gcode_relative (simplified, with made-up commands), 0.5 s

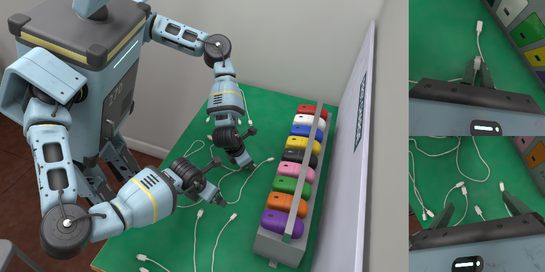R 434 -171 94, 23 45 -87, 90 -44 1, 110. L 544 60 16, 46 30 -84, 55 -83 0, 14. Base. Camera 555 -798 917, -16 72 -67, 97 24 3

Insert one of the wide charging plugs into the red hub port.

T2 G91 G1 X9.0 Y25.3 Z44.4 A0.3 B-0.2 C-10.4 S0.3
